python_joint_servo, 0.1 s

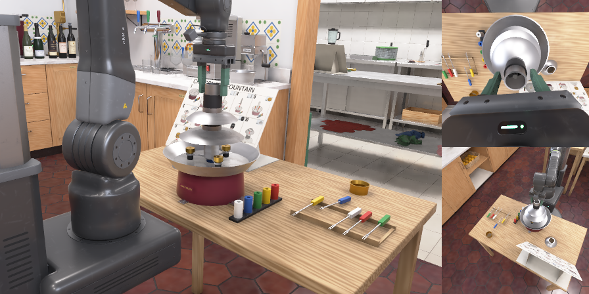R joints -15 9 94 0 77 11, 426 32 1059, 0 0 -100, -8 100 0, 64. Torso joints 399. Base. Camera -366 -697 1219, 72 63 -29, 67 -75 3
arm.servo_j([-0.267, 0.163, 1.633, -0.003, 1.343, 0.185])
arm.gripper.move(0.064)
torso.move(0.399)
base.move(0.000, 0.000, 0.000)

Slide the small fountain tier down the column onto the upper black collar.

arm.servo_j([-0.281, 0.180, 1.515, 0.002, 1.453, 0.181])
arm.gripper.move(0.070)
